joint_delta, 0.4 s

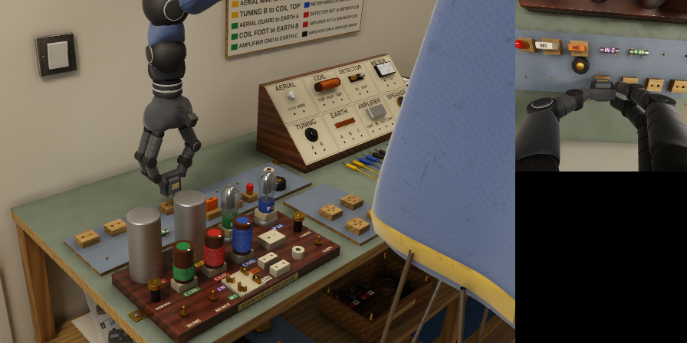R joints 94 13 -118 90 -63 5 77, 772 27 105, -1 0 -100, 0 100 0, 35, tips 0 -29 176, 15 31 178, -15 27 178. Torso joints 845. Base. Camera -166 665 670, 65 -62 -44, -68 -73 4

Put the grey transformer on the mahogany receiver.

R538540525616469492571483t500538482i500467488m500472489 T507 B500500500
